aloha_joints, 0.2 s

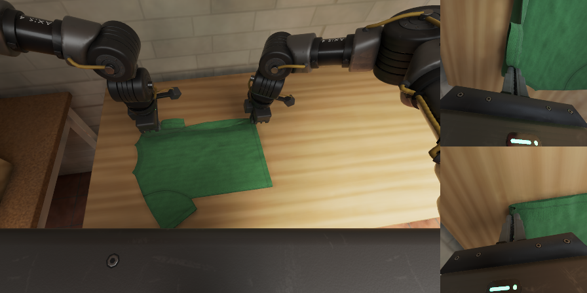R joints 87 15 -110 89 -64 -12 64, 568 -118 53, 19 3 -98, -97 -15 -19, 4. L joints 98 27 -114 116 -70 -14 -84, 492 197 118, 19 3 -98, -97 -15 -20, 3. Torso joints 765. Base. Head 0 60. Camera 117 0 644, 50 0 -87, 0 -100 0
[1.707, 0.466, -1.987, 2.031, -1.219, -0.241, -1.458, 0.03, 1.513, 0.268, -1.916, 1.545, -1.122, -0.217, 1.112, 0.04, 0.765, 0.000, 0.000, 0.000, 0.000, 1.052]

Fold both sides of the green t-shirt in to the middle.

[1.680, 0.443, -2.006, 2.135, -1.243, -0.337, -1.333, 0.03, 1.505, 0.285, -1.919, 1.604, -1.118, -0.274, 1.147, 0.03, 0.765, 0.000, 0.000, 0.000, -0.003, 1.051]
